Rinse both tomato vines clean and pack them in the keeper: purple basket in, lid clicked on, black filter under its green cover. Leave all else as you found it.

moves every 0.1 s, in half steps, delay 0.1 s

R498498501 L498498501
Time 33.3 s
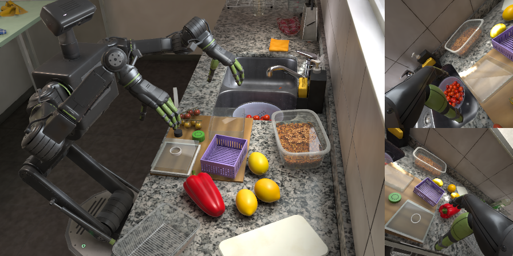C535 R460663493500600500594500467096t515488623i521606624m504606625r487607622l472604602e383653462 L514678572500600499406500534096t515512623i521394624m504394625r487393622l472396602e475668646

B504503496
B514509487
B523516479
B525517478
B518512485
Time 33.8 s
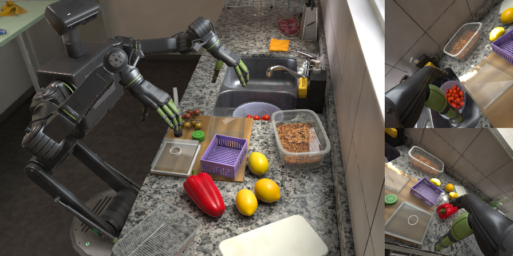C535 R463663491500600500593500463096t515488623i521606624m504606625r487607622l472604602e385653463 L520678568500600500407500538096t515512623i521394624m504394625r487393622l472396602e483668644

hold
hold
hold
hold
L510504502
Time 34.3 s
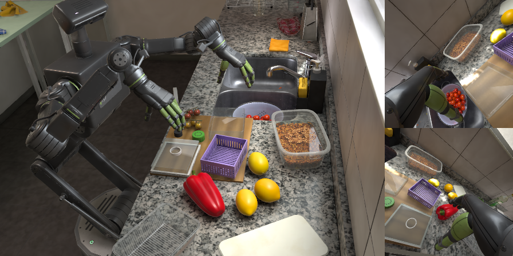C535 R464663491500600500592500461096t515488623i521606624m504606625r487607622l472604602e386653464 L523677566501600499408501540096t515512623i521394624m504394625r487393622l472396602e489668642

hold
hold
hold
hold
hold
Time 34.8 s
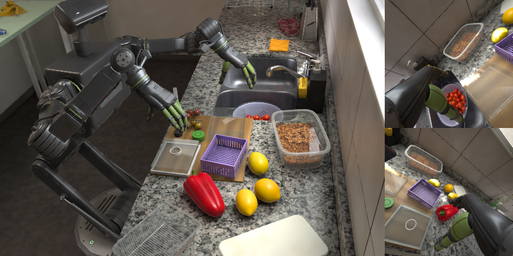C535 R466663491499600500592501461096t515488623i521606624m504606625r487607622l472604602e387653464 L524678566500600500408500540096t515512623i521394624m504394625r487393622l472396602e489668642

R500498502 Lm500501500
Li498500500m500515500r500508501l500501501
L500500502i496500500m500547485r500538496l502520507
Li495500500m501556465r502563471l505552499
Li496500500m502544453r502555450l507563472
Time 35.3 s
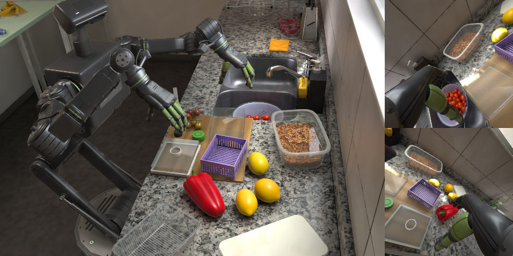C535 R466663491499600500592501461096t515488623i521606624m504606625r487607622l472604602e387653464 L524679566500600500408500540087t515512623i518395624m504426620r487417621l473407607e489668642

Lm502519463r502529451l505544452
Lr501506471l502515459
Ll500500480
Lm500500498r501499497
R495500495500502500500 L503496511499500496500t500489501i500517501m500500499r500500498l501500498
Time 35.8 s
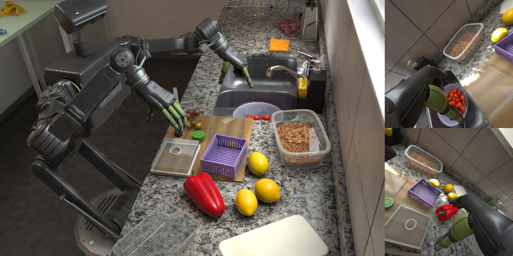C535 R466663491500600500592500461096t515488623i521606624m504606625r487607622l472604602e387653464 L524679566500600500408500540072t515512623i515395624m506456575r490460567l478461561e489668642

R488502483500506500500 L510494527495498488500
R478504466500512500500 L516492549489496477500t500487501i500515501
R469508451500518500500 L524488570485494467500t500488500i500506500
R462510437498524500500 L532486584485492461500t500488500i500506500
R458512428498526500500 L537486590485492455500i500511500m500500499l500500499
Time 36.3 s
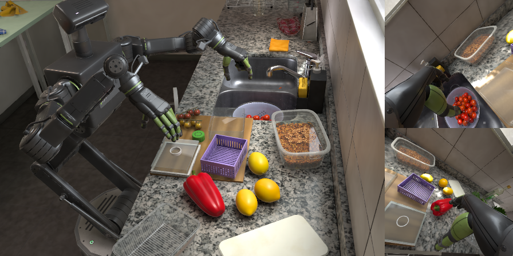C535 R461665481500600500588501452096t515488623i521606624m504606625r487607622l472604602e381655462 L530677577520598492409521535046t515496624i515413625m506456574r490460566l479461560e488672654

R457512423500526500500 L538488594483492452500t500496500i500503500m500501500l500499500
R458514421500528500500 L538488594483492452500t500489499i500511499m500500499r500499499l500500499
R458512428500526500500 L540488595485492453500t500499500i500497500m500500501r500499500l500500501e442518601
R463510435500522500500 L541488593485492453500
R471508450498518500500 L544490589487492453500r500500501
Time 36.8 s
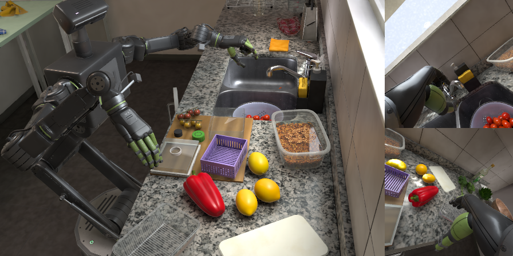C535 R450669461500600501573500432096t515488623i521606624m504606625r487607622l472604602e368659461 L543673602560578482426563522031t515485624i515422625m506456574r490459565l478461559e476680683

R480506464498512500500 L553490583487492453500
R488502481500506500500 L569494571488494456500
R496500493 L583500554491496463500
L589506533494496474500
L585508515496496483500e524532461
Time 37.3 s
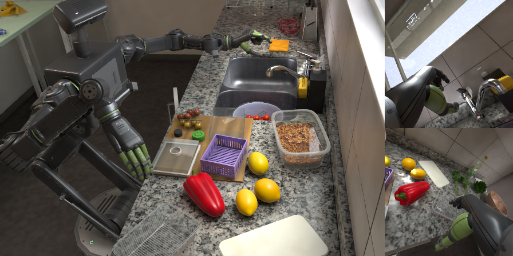C535 R446671454500600500568500426096t515488623i521606624m504606625r487607622l472604602e363661461 L562671621585548479453588511037t515489624i515418625m506456575r490460566l478461560e465685696

R498498500 L570508501
L549504496499498496500
L526502496
L509496498
hold
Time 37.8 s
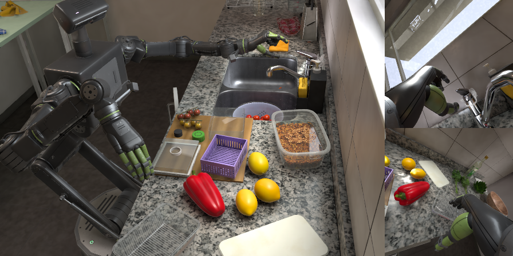C535 R446671453500600500568500426096t515488623i521606624m504606625r487607622l472604602e363660461 L577673621588543480458590509037t515489624i515418625m506456575r490460566l478461560e470691687

hold
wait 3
R497496503 L497496503
hold
hold
hold
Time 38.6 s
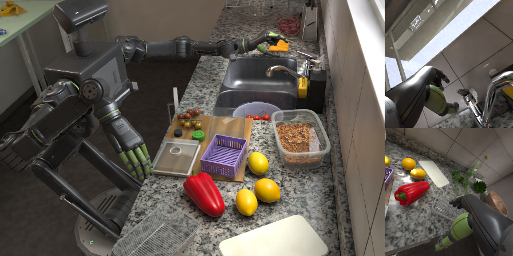C535 R446670454500600500568500426096t515488623i521606624m504606625r487607622l472604602e363660461 L576673621588542480459591509037t515489624i515418625m506456575r490460566l478461560e470691686

L517500498
L536504495
L548506489
L554506491
L552502490
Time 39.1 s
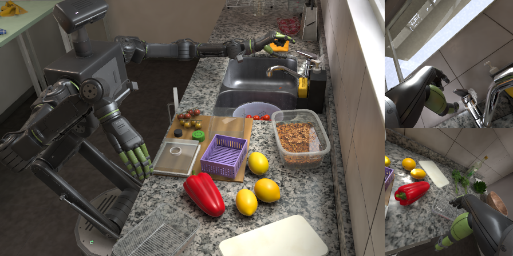C535 R446670454500600500568500426096t515488623i521606624m504606625r487607622l472604602e363660461 L585674620588543480458590509037t515489624i515418625m506456575r490460566l478461560e474692681

L548500491
L541494492
L533490494
L519482497e515482481
L506476500e509478496
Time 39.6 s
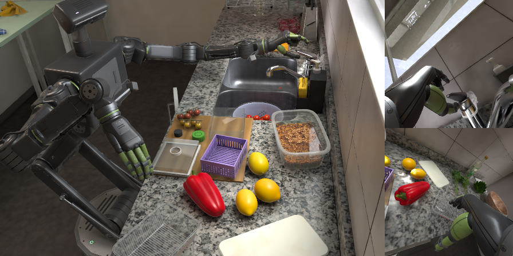C535 R446670454500600500568500426096t515488623i521606624m504606625r487607622l472604602e363660461 L597674617588543480458590509037t515489624i515418625m506456575r490460566l478461560e480692669

L501474502
L502476500
L504478499
L502478500t500494500
L500484500t500490500
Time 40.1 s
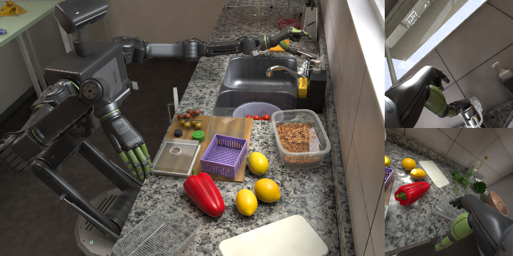C535 R446670454500600500568500426096t515488623i521606624m504606625r487607622l472604602e363660461 L598669617588543480458590509045t515497624i515418625m506456575r490460566l478461560e482687668

Lt500488500
Lt500486500
Lt500485500
Lt500485500
L498492501t500485500
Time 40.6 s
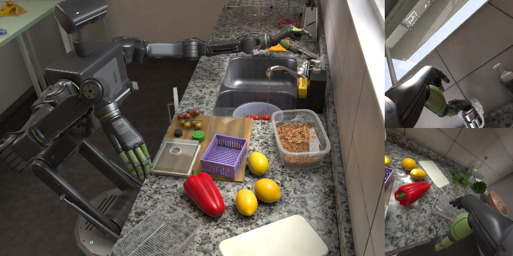C535 R446670454500600500568500426096t515488623i521606624m504606625r487607622l472604602e363660461 L599668617588542480459591509041t515493624i515418625m506456575r490460566l478461560e482687668

L498490501t500486499
Lt501486499
hold
hold
hold
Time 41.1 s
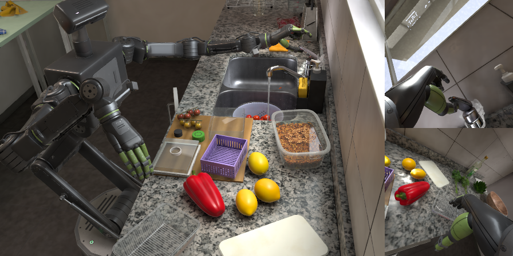C535 R446670454500600500568500426096t515488623i521606624m504606625r487607622l472604602e363660461 L599667617588542480459591509036t515488624i515418625m506456575r490460566l478461560e482686668

L487510501t500494500i499505500
L474520506t500499500
L450514512t500503500i500505500
L427500519501500502500t500497500i500503500m500500499l501500499
L409492518502502507500t501488499i501509499m500500497r500500498l501500498e458480584
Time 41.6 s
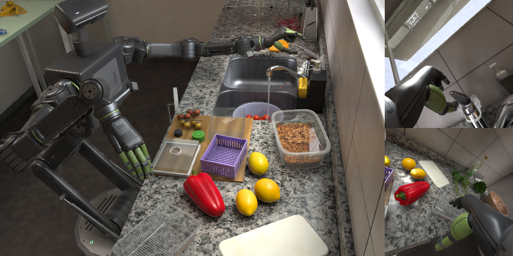C535 R446670454500600500568500426096t515488623i521606624m504606625r487607622l472604602e363660461 L591669618588542480459591509031t515486624i515423625m506456575r490460566l478461560e479689673

L398492513501504511500t500496500i500504500m500500499r500500499l500500499e457468582
L394494504503504513500t500501500i500499500m500500501r500500501e458466570
L395500490504506517500r500500501l500500501e461466558
L399506477507508522500t500503500
L403510465508508527500
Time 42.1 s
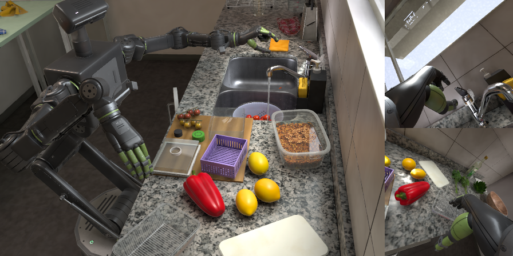C535 R446670454500600500568500426096t515488623i521606624m504606625r487607622l472604602e363660461 L564668619582552478450585513026t515482624i515424625m506457574r490460566l478461559e468682693

L406512456509508529500
L409512450509510529500
L412512449510510527500
L412514447510510527500
L412514447509510529500e525486473
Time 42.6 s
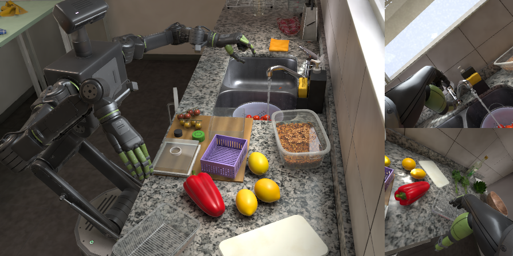C535 R446670454500600500568500426096t515488623i521606624m504606625r487607622l472604602e363660461 L538672606565573477432569524027t515482624i515424625m506456574r490460566l479461560e467677695

L412512447511508530500e534482463
L412510447512508528500
L414514448512510528500
L414510449512510528500
L414512449512508526500
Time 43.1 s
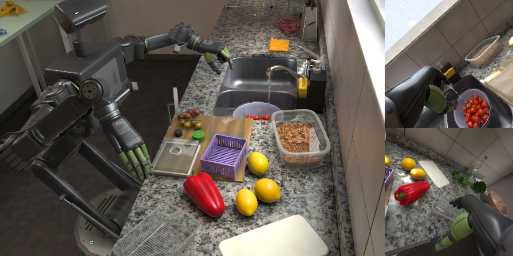C535 R446670454500600500568500426096t515488623i521606624m504606625r487607622l472604602e363660461 L514677592542589481419546537027t515482624i515424625m506456574r490460566l479461560e476674684

L414512448512508526500
L414514448514508526500
L414514448514510526500e531466419
L416518448512510526500e519446433
L425536454511508521500e512452443
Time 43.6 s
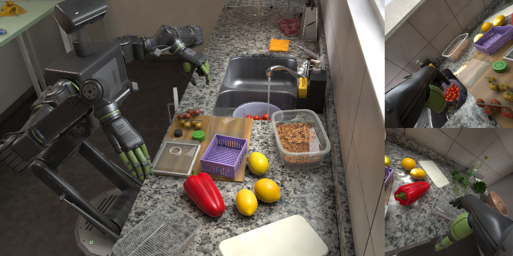C535 R446671454500600500568500426096t515488623i521606624m504606625r487607622l472604602e363660461 L490682577518598490415520548027t515482624i515424625m506456574r490460566l479461560e486669663

L439558464510506519500e507470456
L462568478505504512500e504502474
L483568494503502505500e504528493
L496556501e502532500
L499538504
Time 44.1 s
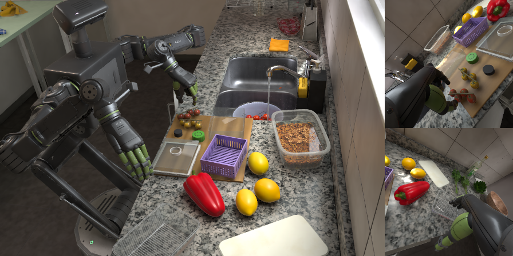C535 R446671454500600500568500426096t515488623i521606624m504606625r487607622l472604602e363661461 L478698570506600497415507552027t515482624i515424625m506456574r490460566l479461560e488665653

L500520502
R498498501
hold
hold
L499498504
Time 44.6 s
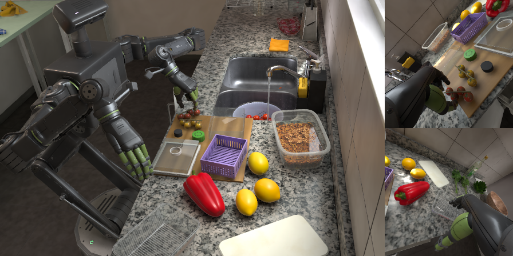C535 R446670453500600500568500426096t515488623i521606624m504606625r487607622l472604602e363660461 L478702570507600497415507552027t515482624i515424625m506456574r490460566l479461560e488668654

hold
hold
L496508499500500502500t500495500i500505500
L494518499
L496524499t500495500i500505500
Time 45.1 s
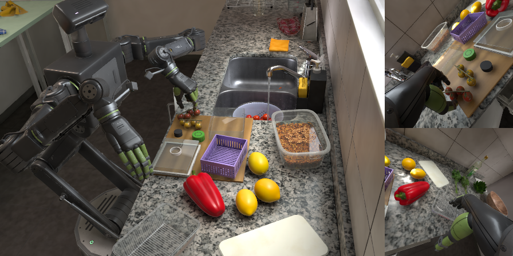C535 R446670454500600500568500426096t515488623i521606624m504606625r487607622l472604602e363660461 L477704570506600497415507552024t515481624i515426625m506456574r490460566l479461560e488669653

L498524501t500496500i500504500
L498522501t501493499i501508499m500500499r500500499l500500499
L500520502498498500500t500498500i500502500m500500499r500501500l501500500
Lt500492498i501509498m500500499r500500499l500500499
L499502504500500500500t499502501i499498501m500500501r500500501l500500501
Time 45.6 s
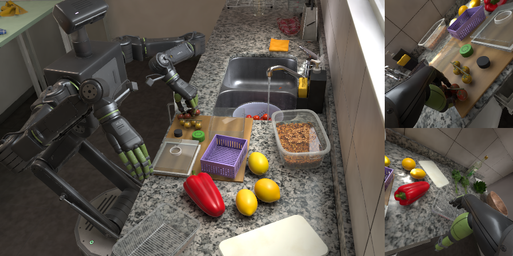C535 R446670454500600500568500426096t515488623i521606624m504606625r487607622l472604602e363660461 L477710570506600496415507552014t516474624i516433625m506457574r490460566l479461559e488673653

Lm500500501
hold
hold
hold
hold
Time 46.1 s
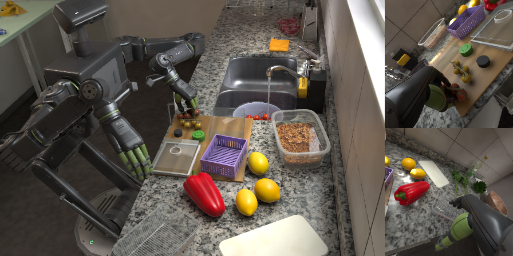C535 R446670454500600500568500426096t515488623i521606624m504606625r487607622l472604602e363660461 L477710570506600496415507552016t515475625i515431626m506457574r490460567l478461560e488673653

hold
hold
Lt500494500i500507500
hold
Lt500494500i500508500
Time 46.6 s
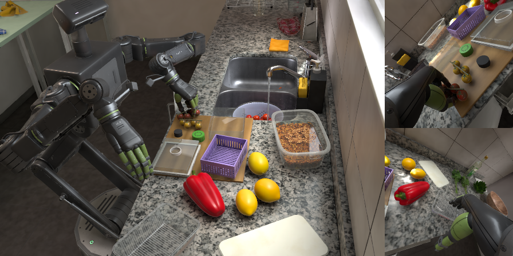C535 R446670454500600500568500426096t515488623i521606624m504606625r487607622l472604602e363660461 L477710570506600496415507552012t515473625i515434626m506457574r490460567l478461560e488673653

Lt500495500i501508500
Lt500495499i501504499
Lt500497499i501505498r500500499l501500499
Lt501493498i501508497m500500497r500500497l501499498
Ll501500497
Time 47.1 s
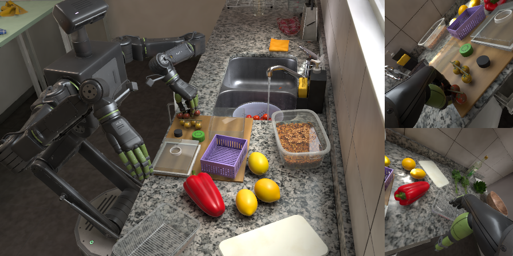C535 R446670454500600500568500426096t515488623i521606624m504606625r487607622l472604602e363660461 L477710570506600496415507552005t515469625i516440626m506456574r490460566l479461560e488673653

Lt501493498m500500497r500500497
Lt501492498m500500497r500500497l500500498
Lt501493498i501506498m500500497r500500497l500500498
hold
Lm500500497r500500497l501499498
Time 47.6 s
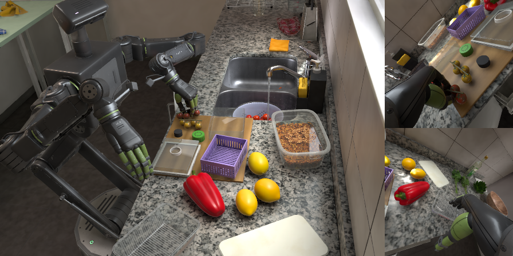C535 R446670454500600500568500426096t515488623i521606624m504606625r487607622l472604602e363660461 L477710570506600496415507552004t515468624i516441626m506456570r490460562l479461556e488673653

hold
hold
L499480504m500500498r500499499l500499498
L499456504499500498500
L500430502
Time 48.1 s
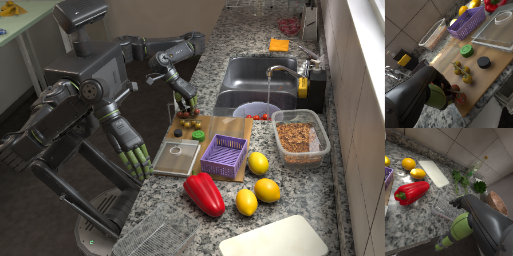C535 R446670454500600500568500426096t515488623i521606624m504606625r487607622l472604602e363660461 L477707570506600496415507552005t515468624i516441625m506456567r490460559l479459553e488672653

L503414505497500495500r500499499e500446500
L523410514494498490500
L545420526491498485500
L569450538488498481500
L585480546487498478500
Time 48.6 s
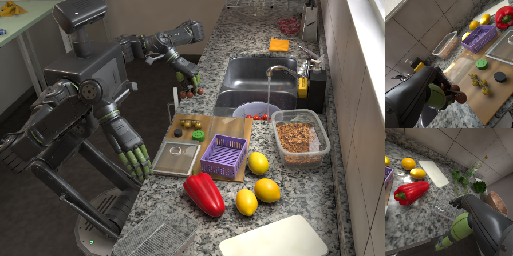C535 R446670453500600501568500426096t515488623i521606624m504606625r487607622l472604602e363660461 L484686573515598491416517551005t515468624i516441625m507456566r490458558l479459552e487661657

L593498548485496476500
L593500548485496476500
L591502548485498476500
L594502546485498476500
L594504546486496474500e461518558
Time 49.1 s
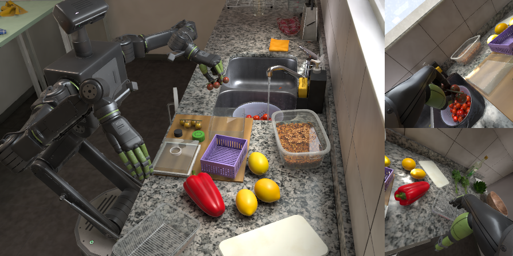C535 R446670454500600500568500426096t515488623i521606624m504606625r487607622l472604602e363660461 L511686585536591479421542544005t515468624i516441625m507456566r490458558l479459552e479669680

L592508544486496474500
L592522537486496474500
L588540528486498474500
L577560513486498474500
L565576498487496476500
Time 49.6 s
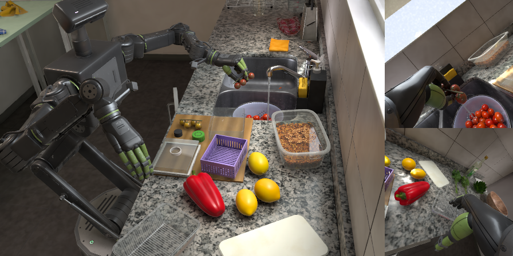C535 R446670454500600500568500426096t515488623i521606624m504606625r487607622l472604602e363660461 L537692594557577470432564536005t515468624i516441625m507456566r490458558l479459552e470676691

L554574483490498481500
L549560477493500488500
L540538479496500493500
L529520485e515516473
L515506491499498498500e510506486
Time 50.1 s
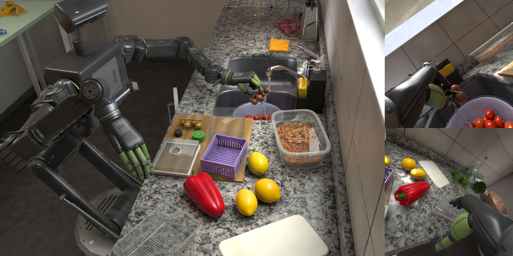C535 R446670454500600500568500426096t515488623i521606624m504606625r487607622l472604602e363660461 L551708590566567466440574531005t515468624i516441625m507456566r490458558l479459552e472689684

Le506500491
hold
hold
L503498511
L509498521
